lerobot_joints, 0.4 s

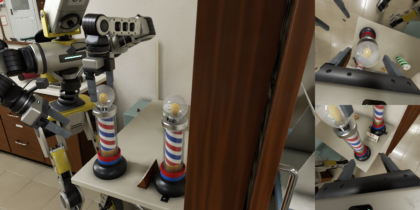R joints 112 70 -112 112 -56 49 -41, 446 -189 1037, 24 66 -71, 94 -34 1, 76. L joints 113 2 -91 71 -68 97 -78, 437 -51 1112, 0 0 -100, -52 86 0, 97. Torso joints 409. Base. Camera 1098 -396 1399, -68 60 -42, 66 75 0
{"right_j1.pos": 112.3, "right_j2.pos": 70.4, "right_j3.pos": -111.9, "right_j4.pos": 112.0, "right_j5.pos": -55.8, "right_j6.pos": 49.1, "right_j7.pos": -41.5, "right_grip.pos": 69, "left_j1.pos": 112.8, "left_j2.pos": 1.9, "left_j3.pos": -90.8, "left_j4.pos": 71.4, "left_j5.pos": -68.2, "left_j6.pos": 96.9, "left_j7.pos": -78.2, "left_grip.pos": 88, "t1.pos": 408.7, "forward.pos": 0.0, "left.pos": 0.0, "turn_left.pos": 0.0}

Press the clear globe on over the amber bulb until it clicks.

{"right_j1.pos": 112.3, "right_j2.pos": 70.3, "right_j3.pos": -111.9, "right_j4.pos": 112.0, "right_j5.pos": -55.9, "right_j6.pos": 49.0, "right_j7.pos": -41.4, "right_grip.pos": 69, "left_j1.pos": 118.6, "left_j2.pos": 7.3, "left_j3.pos": -86.2, "left_j4.pos": 73.9, "left_j5.pos": -64.0, "left_j6.pos": 104.0, "left_j7.pos": -78.0, "left_grip.pos": 88, "t1.pos": 408.6, "forward.pos": -0.1, "left.pos": 0.0, "turn_left.pos": 0.0}
